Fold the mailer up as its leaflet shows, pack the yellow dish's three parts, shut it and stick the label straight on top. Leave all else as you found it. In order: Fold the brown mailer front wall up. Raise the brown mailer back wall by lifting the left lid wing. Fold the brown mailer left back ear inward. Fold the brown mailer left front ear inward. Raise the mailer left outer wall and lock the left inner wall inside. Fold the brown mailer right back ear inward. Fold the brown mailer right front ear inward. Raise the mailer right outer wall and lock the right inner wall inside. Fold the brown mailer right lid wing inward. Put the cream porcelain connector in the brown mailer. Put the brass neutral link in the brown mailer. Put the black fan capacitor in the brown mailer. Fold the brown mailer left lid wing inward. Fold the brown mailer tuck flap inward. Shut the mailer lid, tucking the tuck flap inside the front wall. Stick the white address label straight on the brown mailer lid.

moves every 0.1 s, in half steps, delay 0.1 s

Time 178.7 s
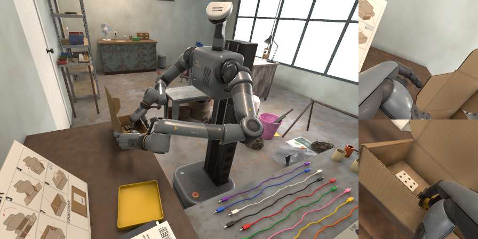C530 R446648477500600500420500440069t517487622i529602625m506543575r487540567e473608582 L444619422463535586592501539032t517487624i527420625m506456575r487459566e572597403

Ri501506498
hold
Ri501507497
hold
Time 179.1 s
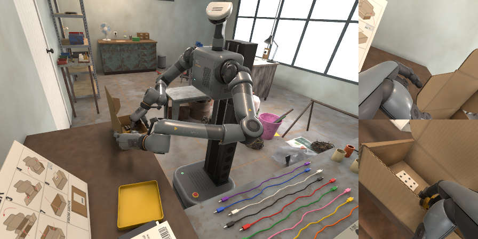C530 R446649477500600500420500440070t517487622i529604624m506543575r487540567e473608583 L444619422463535586592501539032t517487624i527420625m506456575r487459566e572597403

Ri501506498 L493506494
hold
Ri501507497
hold
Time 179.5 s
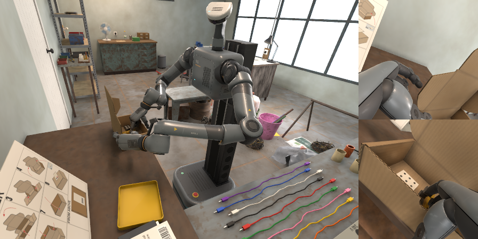C530 R446649477500600500420500440071t517487622i529606624m506543575r487540567e473608583 L443619421463535586592501540032t517487624i527420625m506456575r487459566e572597403

hold
L518504513499494498500
Ri500502499 L538506527497488499500
Ri500502500 L546510536494486502500
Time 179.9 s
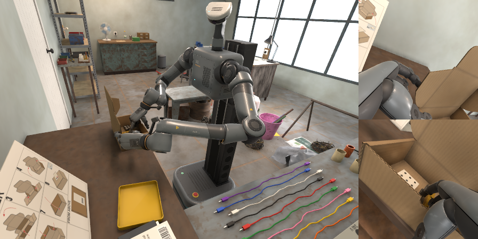C530 R446649477500600500420500439072t517487622i529608622m506543575r487540567e473608583 L446620423460536585591500542032t517487624i527420625m506456575r487459566e574596402

Ri500501500 L538514539493488503500i500501500
Ri500500501 L521512535495490504500e527472492
Ri500499500 L505506537496494506500i500503500
Ri500499500 L499502537496496506500i500504501
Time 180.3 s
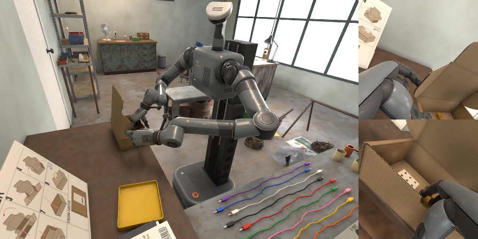C530 R446649477500600500420500440072t517487622i529608623m506543575r487540567e473608582 L453621430452539579586505550032t517487624i527418625m506456575r487459566e585587400

Ri500499500 L497502531494494507500
L489502534490490508500i500504500
L475502541485486512500
L463502544482482515500
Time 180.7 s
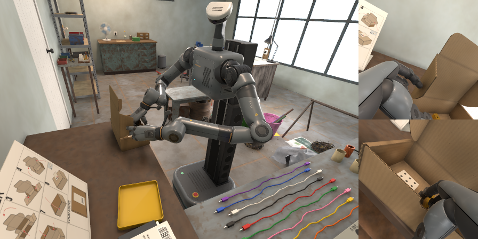C530 R446649477500600500420500440071t517487622i529605624m506543575r487540567e473608582 L452621437445540573583513555031t517487624i526421625m506456575r487459566e588605411

L453504539479482518500
L445510531478484521500
L442518522478484521500
L439522514477486519500i500499500
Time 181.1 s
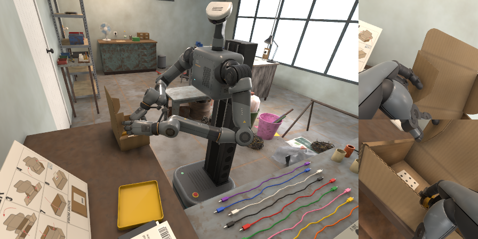C530 R446649477500600500420500440071t517487622i529606624m506543575r487540567e473608582 L442621445431541559572534561030t517487624i526424625m506456575r487459566e581624435

L438526506478488517500i500498500
L453522500483490513500i500497501
L476514498i500496501
Ri500499500 L510504503503500497500i500495501
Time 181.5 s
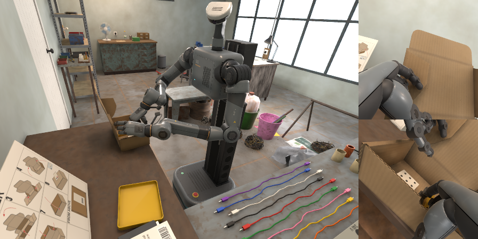C530 R446649477500600500420500440071t517487622i529606623m506543575r487540567e473608582 L431625446422540547562550560029t517486624i526424625m506456575r487459566e571630450

L548500510511506489500i501495500
L570494499521512482500i501495500
L574486477532520471500
L561484456535524468500
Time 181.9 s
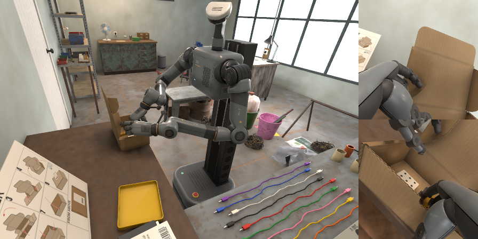C530 R446649477500600500420500439071t517487622i529606624m506543575r487540567e473608582 L443624447429542556570538561032t517486624i527420625m506456575r487459566e580628446

L540486442532524471500e531394341
L523488440525522476500i500502500e512378355
Re492496496 L511492460514512486500e502410408
L502496482e501462468
